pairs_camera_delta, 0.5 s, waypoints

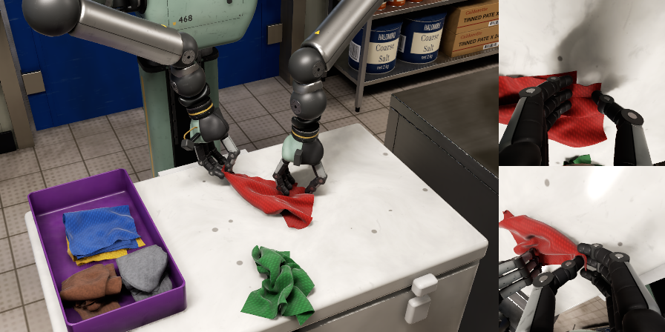R -55 4 1463, 34 83 44, -84 6 54, 0, tips 0 -5 143, 23 3 144, 0 12 147, -23 3 145. L 115 48 1447, -4 79 62, 94 23 -24, 29, tips 0 24 145, 23 -23 147, 0 -23 147, -23 -23 147. Base. Camera 1780, 0 -80 -60

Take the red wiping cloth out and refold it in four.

R: position x=+0 y=+0 z=+0 rotation rx=+0.0 ry=-0.1 rz=+0.1 thumb thumb_x=+0 thumb_y=+6 thumb_z=-3 index index_x=+0 index_y=+0 index_z=+0 middle middle_x=+0 middle_y=-8 middle_z=-2 ring ring_x=+0 ring_y=+0 ring_z=+0 | L: position x=-4 y=+2 z=+3 rotation rx=+0.1 ry=+0.0 rz=+0.0 grip=-20 thumb thumb_x=+0 thumb_y=-13 thumb_z=-4 index index_x=+0 index_y=+9 index_z=-2 middle middle_x=+0 middle_y=+7 middle_z=-1 ring ring_x=+0 ring_y=+7 ring_z=-2 | base forward=+0 left=+0 turn_left=+0.0
